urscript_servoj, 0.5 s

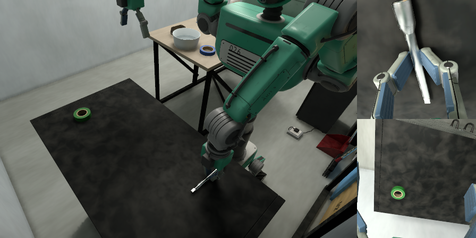R joints 170 -7 -7 100 9 -71 -9, 443 -292 1181, 0 0 -100, 0 100 0, 116. L joints 137 -6 10 97 -3 -40 13, 524 190 914, 0 0 -100, 1 100 0, 12. Torso joints 275. Base. Camera 862 370 1510, -50 -50 -70, -73 68 4
servoj([2.9691, -0.1282, -0.1282, 1.7420, 0.1559, -1.2451, -0.1555]) # right
rq_move(0) # right
servoj([2.3959, -0.1045, 0.1670, 1.6983, -0.0552, -0.6929, 0.2259]) # left
rq_move(229) # left
set_torso([0.275])
set_base([0.000, 0.000, 0.0000])

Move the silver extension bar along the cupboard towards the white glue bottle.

rq_move(154) # left
set_base([0.000, 0.000, -0.0003])
